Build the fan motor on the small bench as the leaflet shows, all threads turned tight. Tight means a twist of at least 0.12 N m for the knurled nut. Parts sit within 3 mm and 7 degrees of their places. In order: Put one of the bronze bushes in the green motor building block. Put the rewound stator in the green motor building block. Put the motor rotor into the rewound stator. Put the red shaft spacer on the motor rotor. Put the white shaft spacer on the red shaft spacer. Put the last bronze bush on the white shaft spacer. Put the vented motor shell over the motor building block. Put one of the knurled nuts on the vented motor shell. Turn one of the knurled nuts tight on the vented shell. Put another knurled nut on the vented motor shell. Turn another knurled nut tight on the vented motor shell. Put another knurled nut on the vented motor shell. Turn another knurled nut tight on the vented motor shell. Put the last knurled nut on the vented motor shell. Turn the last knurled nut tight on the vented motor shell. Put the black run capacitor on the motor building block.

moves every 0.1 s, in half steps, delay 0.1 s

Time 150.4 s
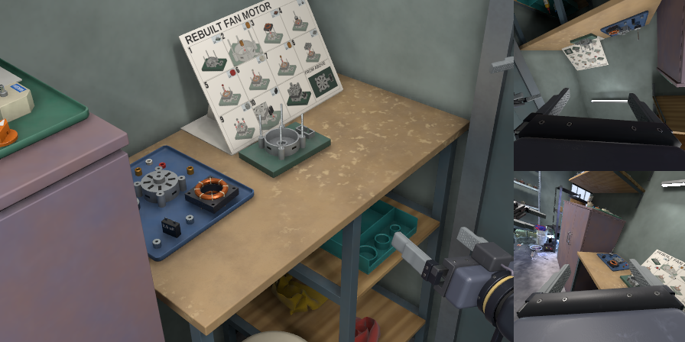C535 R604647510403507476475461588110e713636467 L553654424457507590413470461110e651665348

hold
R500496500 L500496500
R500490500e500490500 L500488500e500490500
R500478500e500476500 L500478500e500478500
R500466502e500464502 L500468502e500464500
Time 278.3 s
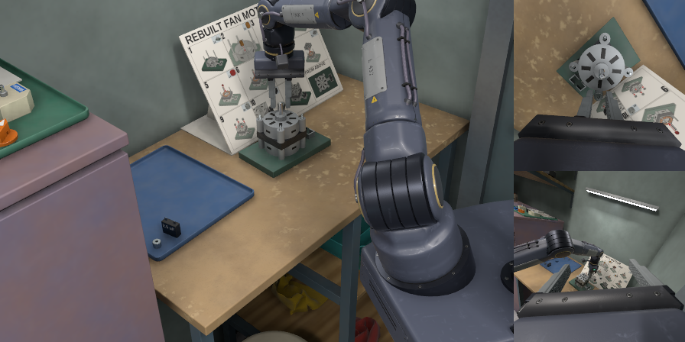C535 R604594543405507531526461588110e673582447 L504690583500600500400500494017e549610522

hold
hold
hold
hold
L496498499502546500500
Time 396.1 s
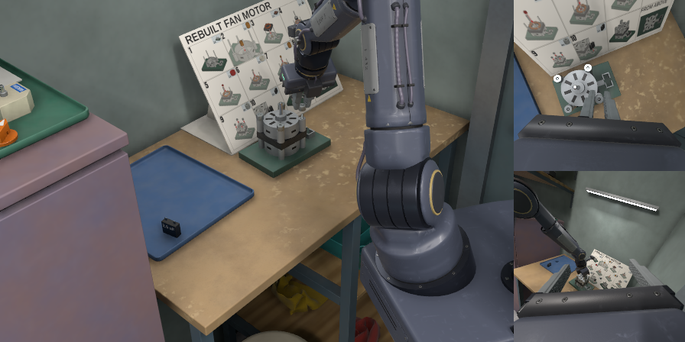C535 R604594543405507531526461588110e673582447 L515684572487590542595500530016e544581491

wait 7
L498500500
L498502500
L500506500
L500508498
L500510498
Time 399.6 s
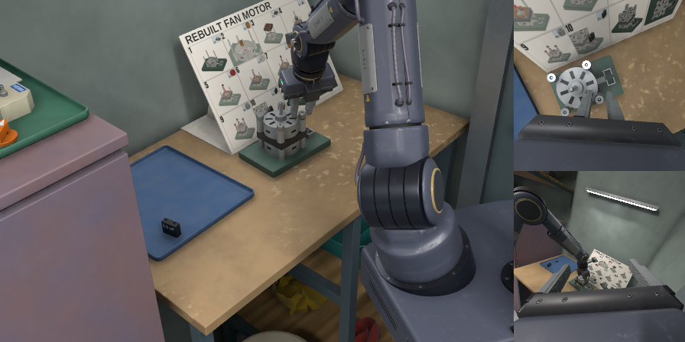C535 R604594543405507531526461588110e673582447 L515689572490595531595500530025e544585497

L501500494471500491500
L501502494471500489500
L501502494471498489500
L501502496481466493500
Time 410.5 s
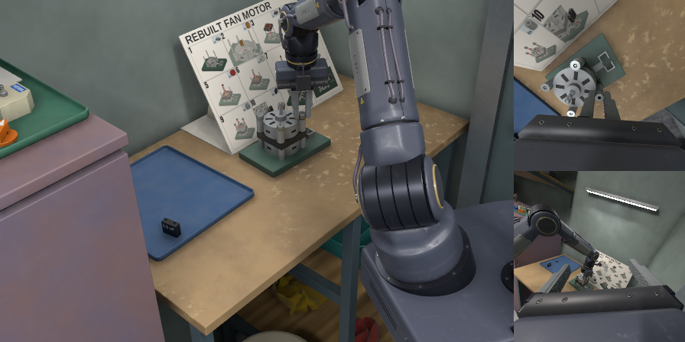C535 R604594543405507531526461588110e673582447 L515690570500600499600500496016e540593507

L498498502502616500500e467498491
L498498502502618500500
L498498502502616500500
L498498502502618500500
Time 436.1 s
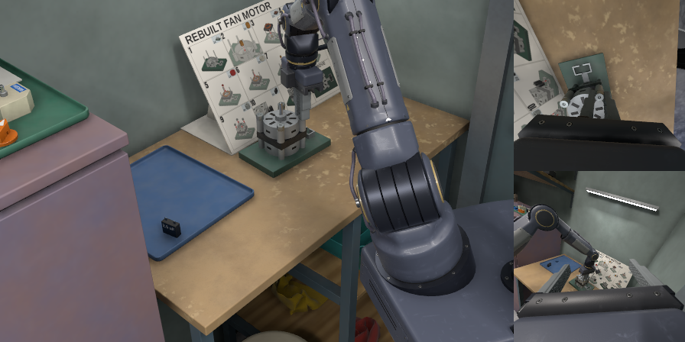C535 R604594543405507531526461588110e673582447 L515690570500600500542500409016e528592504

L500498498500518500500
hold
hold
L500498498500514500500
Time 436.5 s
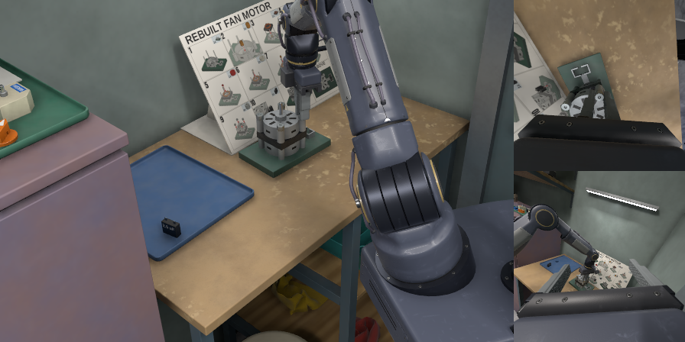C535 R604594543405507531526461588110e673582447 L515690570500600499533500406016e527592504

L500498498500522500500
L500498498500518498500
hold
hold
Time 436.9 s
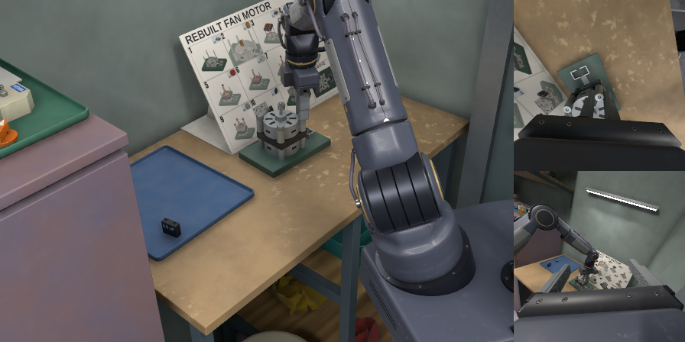C535 R604594543405507531526461588110e673582447 L515690570500600499523499403016e526593503

L500498498500506500500
L500498498500510500500
L500498498500508500500
hold
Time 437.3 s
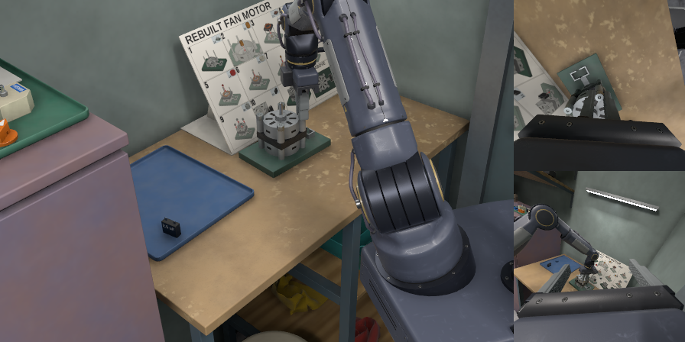C535 R604594543405507531526461588110e673582447 L515690570500600499519499402016e526593503

hold
L500498498500506500500
L500498498500512500500
hold
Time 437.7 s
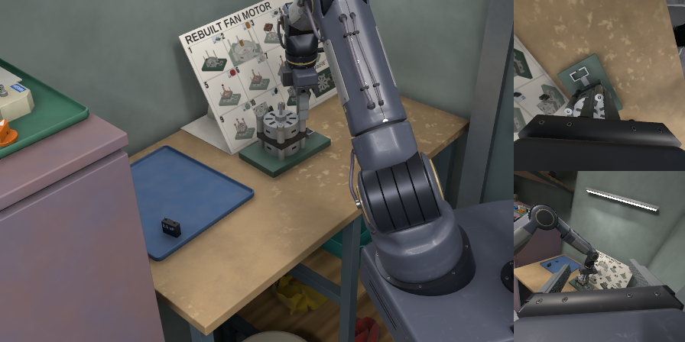C535 R604594543405507531526461588110e673582447 L515690570500600499517499401016e526593503

hold
hold
L500498498500506500500
L500498498500512500500
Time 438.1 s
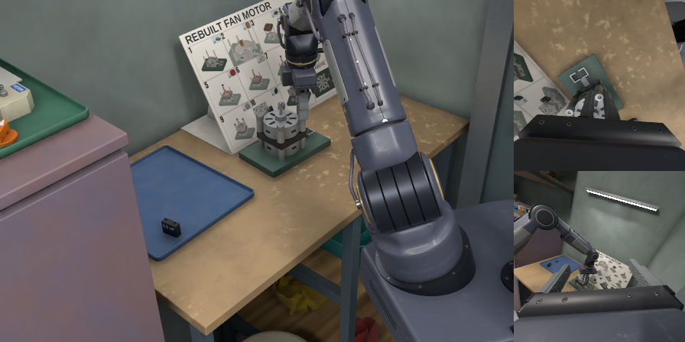C535 R604594543405507531526461588110e673582447 L515690570500600499513499401016e525593503

hold
hold
hold
L498498498500508500500
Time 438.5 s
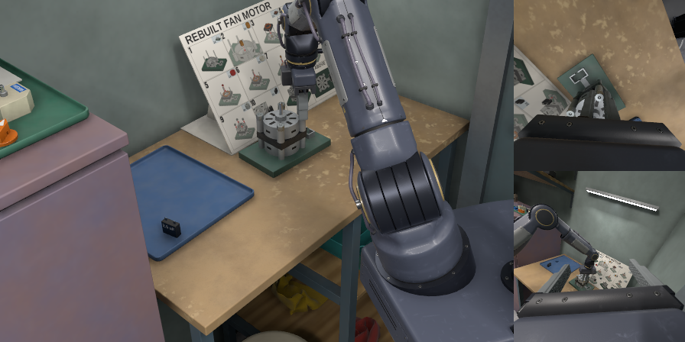C535 R604594543405507531526461588110e673582447 L515690570500600499508499400016e525593503

L498498498500516500500
hold
hold
hold
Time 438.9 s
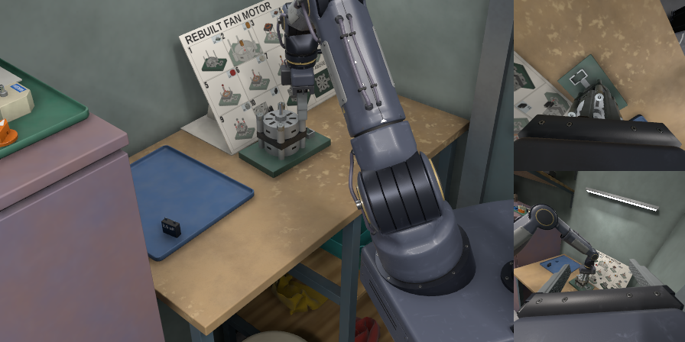C535 R604594543405507531526461588110e673582447 L515690570500600499502499400016e524593503

L500498498502510500500
L500498498502516500500
L500498498500514500500
hold
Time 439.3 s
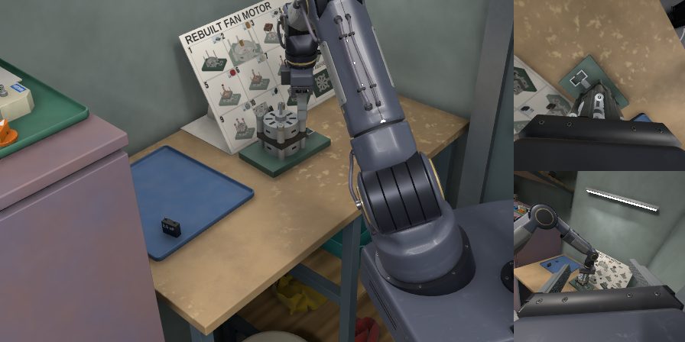C535 R604594543405507531526461588110e673582447 L515690570500600500495500400016e524593502

hold
L500498498500502500510
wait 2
L500498498500500500500
hold
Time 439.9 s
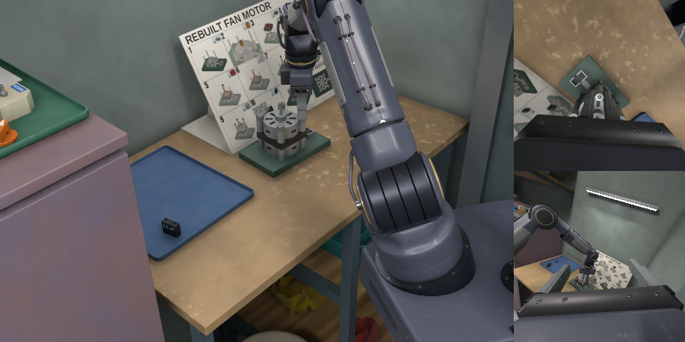C535 R604594543405507531526461588110e673582447 L515690570500600500494500400021e523593503

hold
L500500498500494500500
L500500498500456500500
L500500498500412500500e531496509
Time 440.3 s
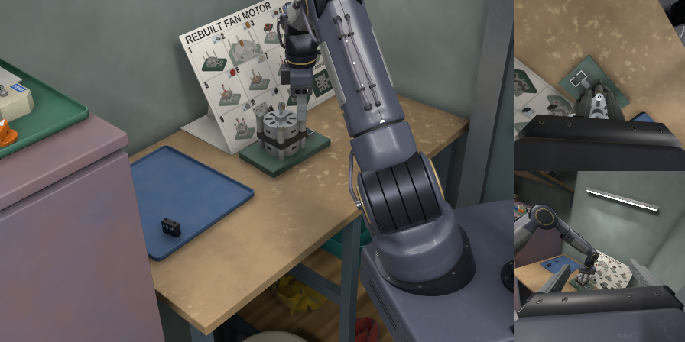C535 R604594543405507531526461588110e673582447 L515690570500600500495500400026e524593503

L500498498500388500500
L502494498500392502500
L500482498502426500500
L498468498504462501503
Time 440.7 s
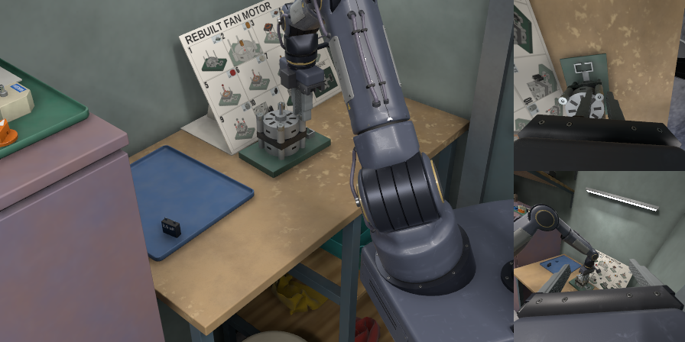C535 R604594543405507531526461588110e673582447 L515690570500600500559500419026e530592504

L491454492510478502500
L482446485514474502500
L468454471518468501500
L458472459518466501500
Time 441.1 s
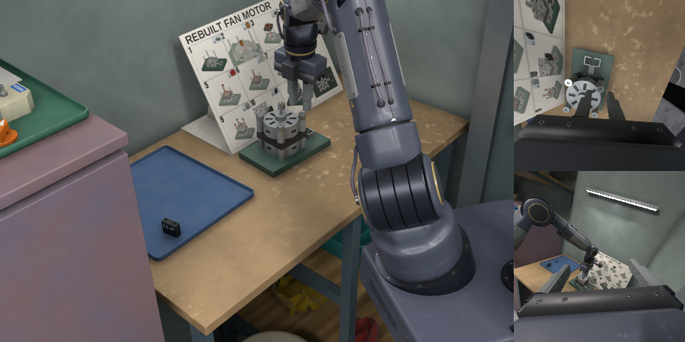C535 R604594543405507531526461588110e673582447 L514682569499600506577505436029e531587498

L449490451518464501500
L449504451516466501500
L447514451516464501500
L448520449514464502500
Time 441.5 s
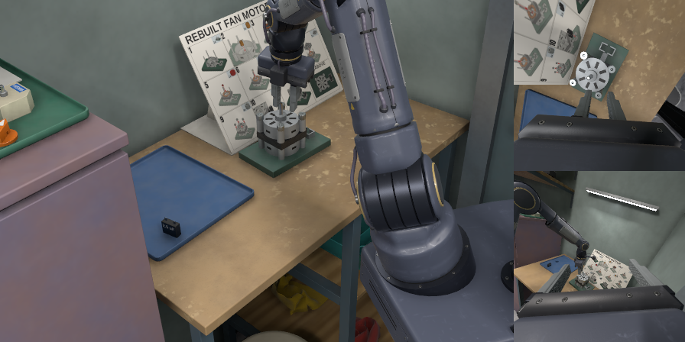C535 R604594543405507531526461588110e673582447 L504679560496598518590512458029e528581486

L448522447514464502500
L446522447514464500500
L446520447512464500500
L444520444510462500500
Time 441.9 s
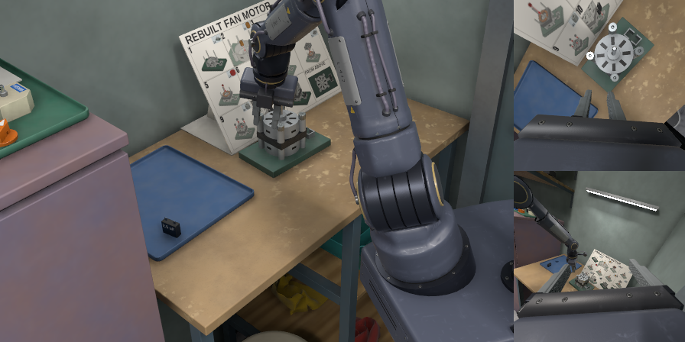C535 R604594543405507531526461588110e673582447 L493684550489596526597515484029e526579479

L444522444509462497500
L444520444507462497500e491500492
L445520442505462497500e492502497
L445520440505462495500e488504496
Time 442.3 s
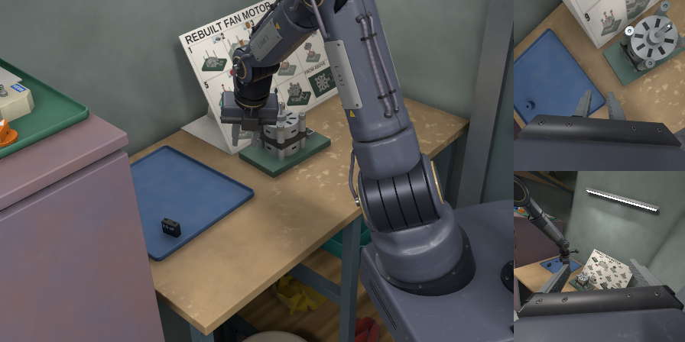C535 R604594543405507531526461588110e673582447 L481688539483594528598514512029e523579476

L445520440503460494500e482506497
L443520440501460494500e480506501
L446518443499462492500e479508505
L447518441500462490500e479510507
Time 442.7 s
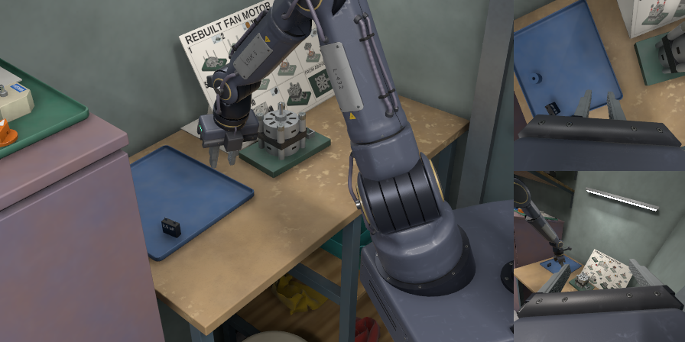C535 R604594543405507531526461588110e673582447 L470693527479595525592510539029e520580475

L449518441498464489500
L449518441498464489500
L449520441496462489500
L451518441496462489500
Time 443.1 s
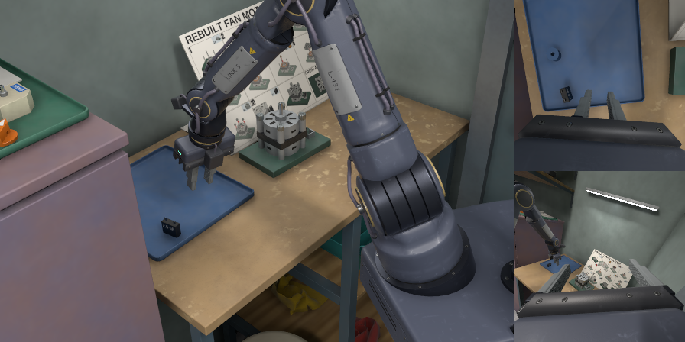C535 R604594543405507531526461588110e673582447 L459697515481596519579504561029e515582477

L454516446496466489500
L458516449496468489500
L466512460495474491500
L478508474497482495500
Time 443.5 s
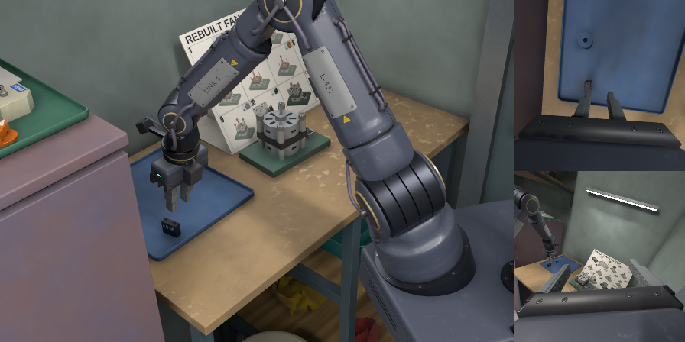C535 R604594543405507531526461588110e673582447 L449701504485598511561500579029e509586480

L490502486498492498500
hold
hold
hold
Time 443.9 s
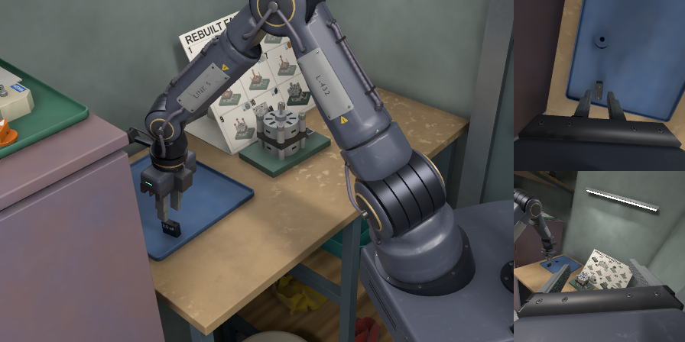C535 R604594543405507531526461588110e673582447 L446702501487599509554500584029e507588482

hold
L498508500
L496520499
L496530499
L498532500
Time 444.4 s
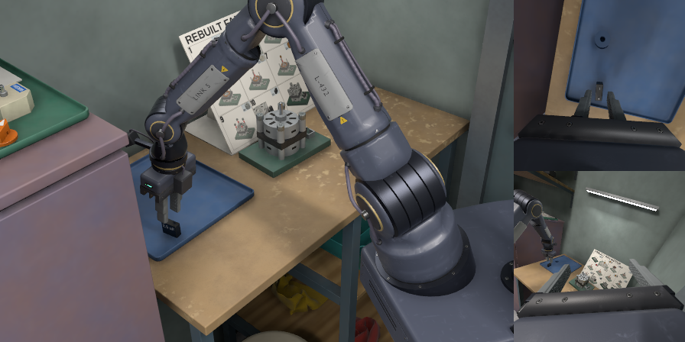C535 R604594543405507531526461588110e673582447 L445704501487599509554500584029e506589483

L500528500
L502520498
hold
hold
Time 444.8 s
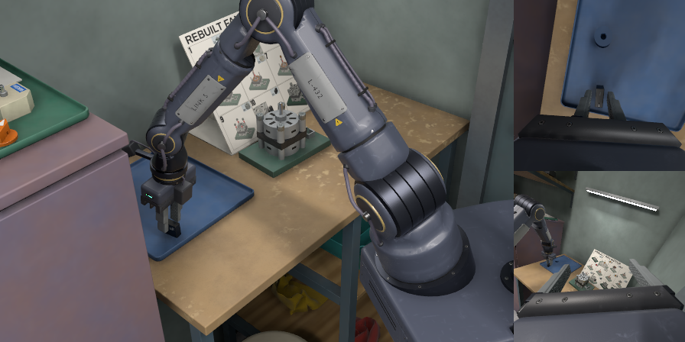C535 R604594543405507531526461588110e673582447 L445710501487599508554500584029e502592485

hold
L500498500500500500480
hold
hold
hold
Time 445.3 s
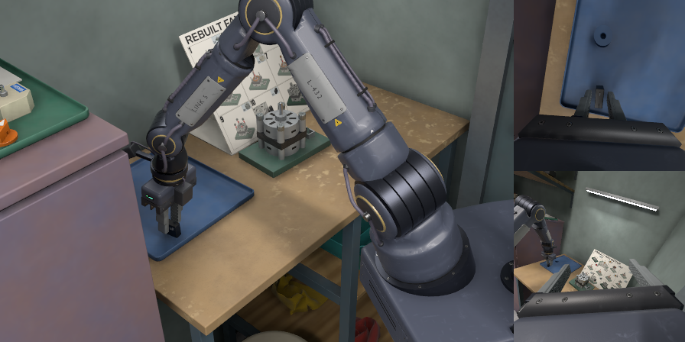C535 R604594543405507531526461588110e673582447 L445710501487599508554500584029e502593485

L502498498
hold
hold
hold
L504482503500502502500
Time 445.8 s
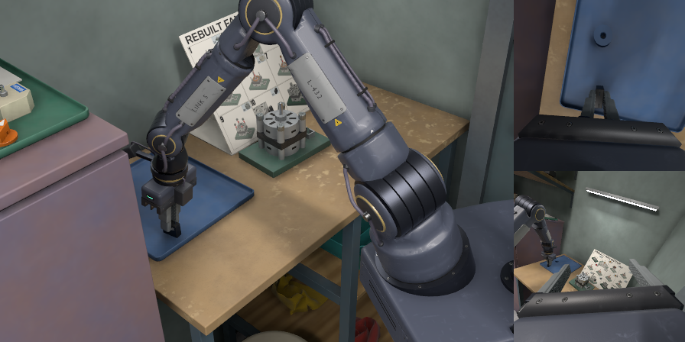C535 R604594543405507531526461588110e673582447 L445710501487599508554500584014e502593485

L509464509501502504500
L526448528503502507500
L541442547507504509500
L555440564507506509500
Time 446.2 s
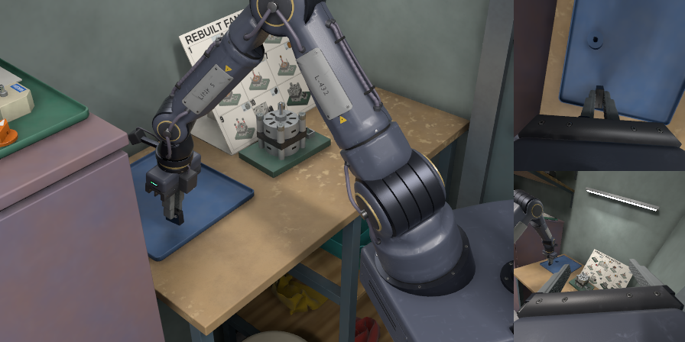C535 R604594542405507531526461588110e673582447 L448703505484598510555501583014e507589483

L558442568507506509500
L561444573509506509500
L565448575509506508500
L565452573509506506500e559482499
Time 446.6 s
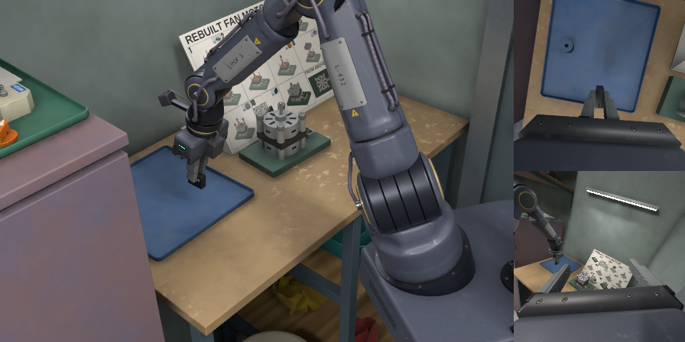C535 R604594543405507531526461588110e673582447 L460691520478596517559500581014e520581480

L563454575508506503500
L566456578508506503500
L566458578506506503500
L569462576504508501500
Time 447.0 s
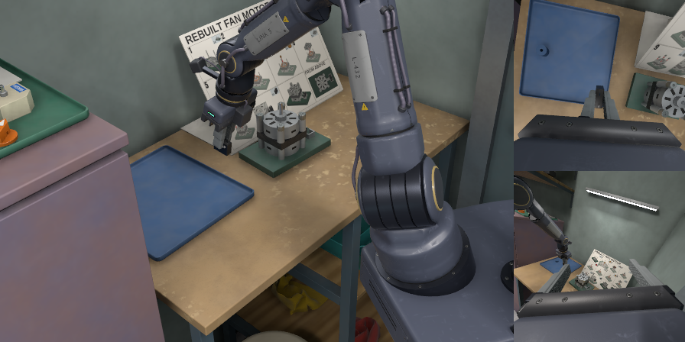C535 R604594543405507531526461588110e673582447 L473682536476594522562497578014e532578481

L570464578504508499500
L572468581503506496500
L570474578501506496500
L570478578499506496500
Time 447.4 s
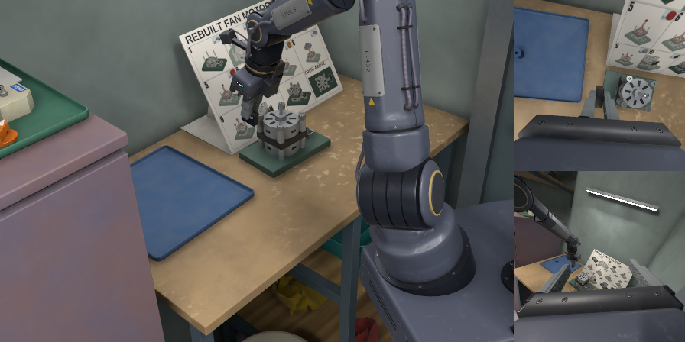C535 R604594543405507531526461588110e673582447 L488675552478594525566495575014e541578484

L570480578499506496500
L570488578497506493500
L572496579495506493500
L571516576491506494500e532540562
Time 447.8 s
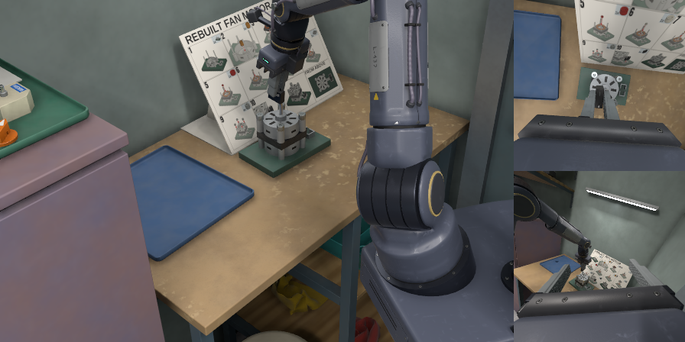C535 R604594543405507531526461588110e673582447 L502672569482595524569495572014e548582492

L566536569491506494500e530548568
L554562555491506494500
L540580539491506494500
L523590522488506496500
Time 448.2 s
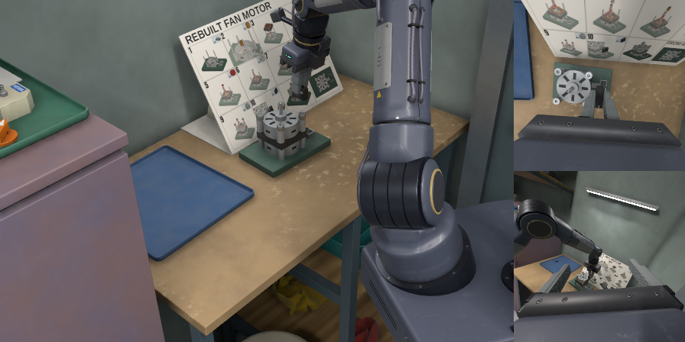C535 R604594543405507531526461588110e673582447 L515681582487598517572498570014e553591505

L513588510490506496500
L504570501494504497500
L500548498
L498524498
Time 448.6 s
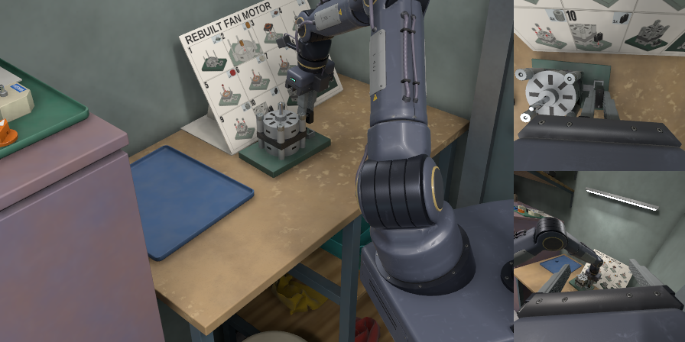C535 R604594543405507531526461588110e673582447 L518698585489599512574500567014e553601515

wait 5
L500498498
hold
hold
hold
hold
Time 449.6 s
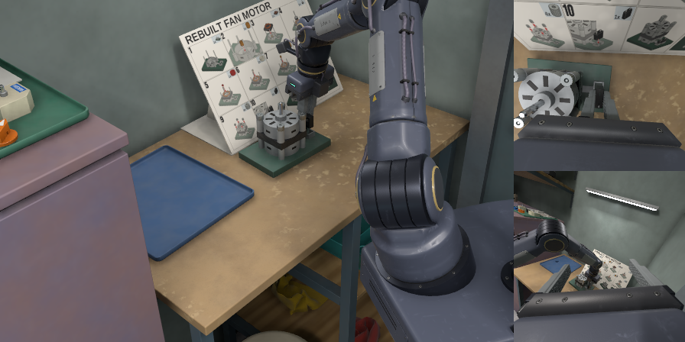C535 R604594543405507531526461588110e673582447 L518700585489599512574500567014e552602516

L498500498
L496500497500498500500
L496504497
L496506497
L498510498
L501510496
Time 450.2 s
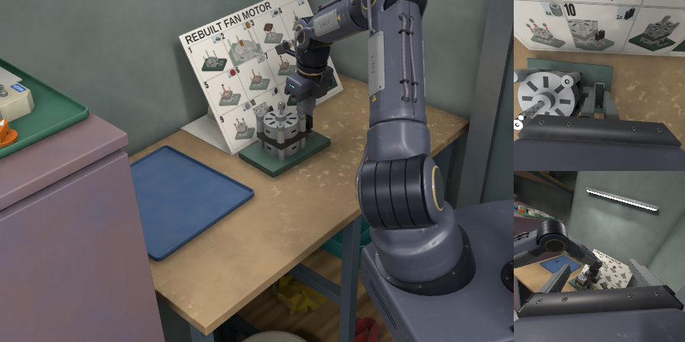C535 R604594543405507531526461588110e673582447 L517701585489599512573500568014e552603517

L501510496
L500508498
L498508498
L500510498
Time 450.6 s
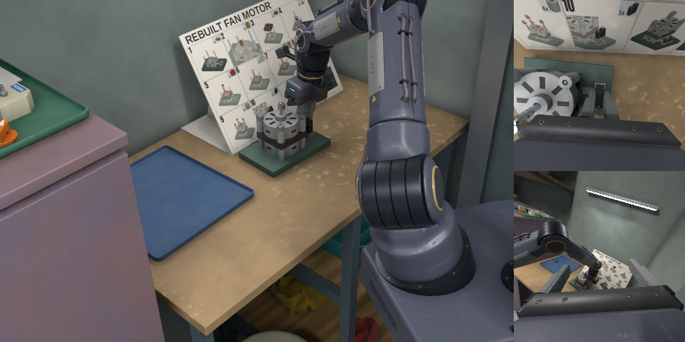C535 R604594543405507531526461588110e673582447 L517703584489599512573500568014e552603517

L500510498
L500510498
L498508498
L498508498
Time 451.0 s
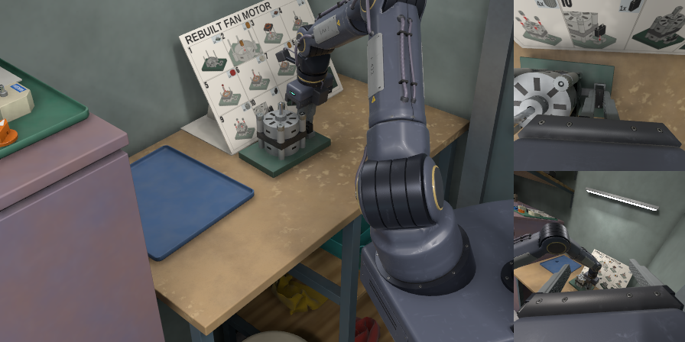C535 R604594543405507531526461588110e673582447 L517705584489599512573500568014e552604518

hold
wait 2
L500500498500500500510
L500500498500500500509
hold
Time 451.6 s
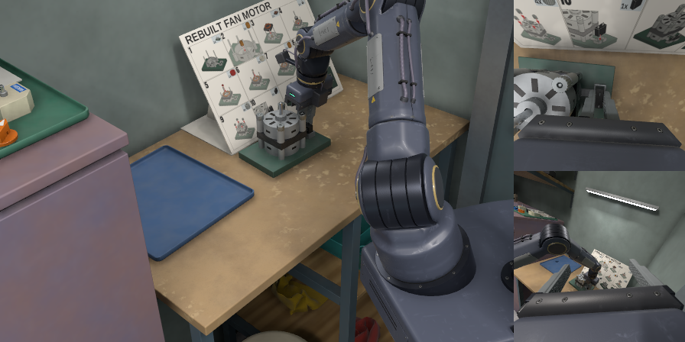C535 R604594543405507531526461588110e673582447 L517706584489599511573500568014e552605519

hold
hold
hold
L498496498
L498482498
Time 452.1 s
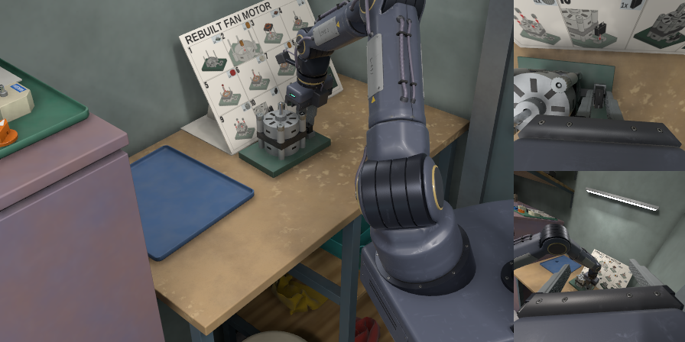C535 R604594543405507531526461588110e673582447 L517706584489599511573500568023e552605519

L498462498502500502527
L500436498507500505500e521470473
L498420498511500510500e528460462
L499418494512500512500
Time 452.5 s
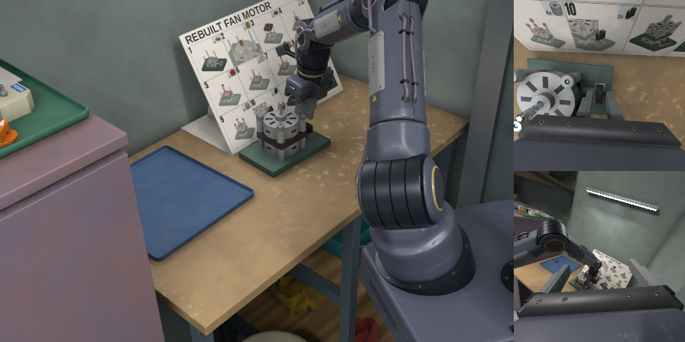C535 R604594543405507531526461588110e673582447 L517699584488598513573500568030e553602516

L496432485512500512500
L497446467511500510500
L500454451511500510500
L499452441512500512500
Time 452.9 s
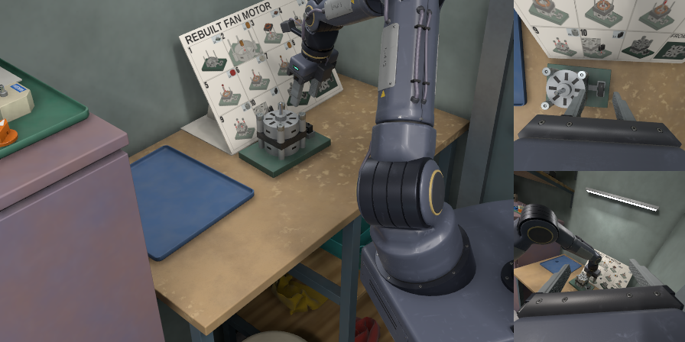C535 R604594543405507531526461588110e673582447 L517685581480596522573500568050e558592506

L500446439512500512500
L500450449511500510500
L500464464507500507500
L497484481
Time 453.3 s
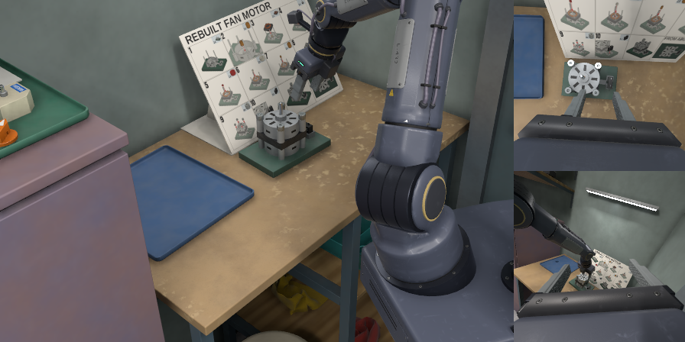C535 R604594542405507531526461588110e673582447 L517675570473592530573500568050e563583491

hold
hold
hold
L500498498
